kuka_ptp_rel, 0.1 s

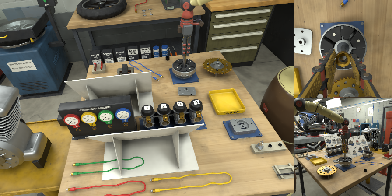R joints 20 26 21 69 0 64 -27, 678 -228 186, 0 0 -100, 13 -99 0, 32. Torso joints 255. Base. Camera 806 825 810, 9 -72 -69, -100 -5 -8

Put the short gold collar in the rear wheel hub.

PTP_REL {A1 0.01, A2 0.14, A3 0.23, A4 0.14, A5 0.00, A6 -0.51, A7 -0.01}
GRIP(0.0)
